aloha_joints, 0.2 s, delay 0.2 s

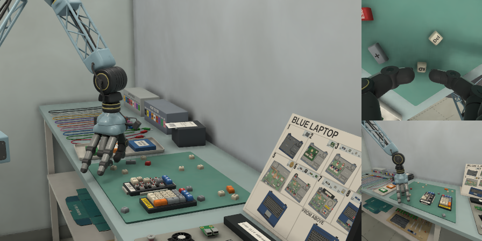R joints -30 36 -54 133 54 36 82, 503 -126 30, 0 0 -100, -85 -53 0, 22, tips 0 -24 158, 30 125 157, 0 22 161, -30 124 157. Torso joints 438. Camera -205 -1581 561, 54 81 -24, 83 -56 -1
[-0.516, 0.637, -0.934, 2.323, 0.939, 0.633, 1.431, 0.14, 0.000, -0.024, 0.158, 0.030, 0.125, 0.157, 0.000, 0.022, 0.161, -0.030, 0.124, 0.157, 0.438]

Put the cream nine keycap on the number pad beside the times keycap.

[-0.499, 0.648, -0.915, 2.323, 0.961, 0.624, 1.421, 0.10, 0.000, -0.020, 0.158, 0.030, 0.125, 0.157, 0.000, 0.017, 0.161, -0.030, 0.124, 0.157, 0.438]
